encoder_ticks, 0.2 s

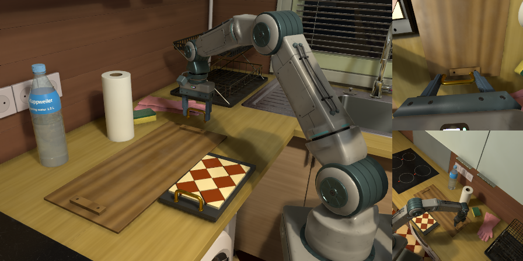R joints 49 38 -1 76 0 66 -117, 447 -457 84, 0 0 -100, 92 -39 0, 78. Torso joints 488. Base. Camera 320 667 559, 10 -90 -43, -99 -12 2
2609,2480,2041,2913,2052,2800,713,78,488,0,0,2048

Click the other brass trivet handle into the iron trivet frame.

2603,2396,2043,3053,2051,2745,721,68,488,0,0,2048
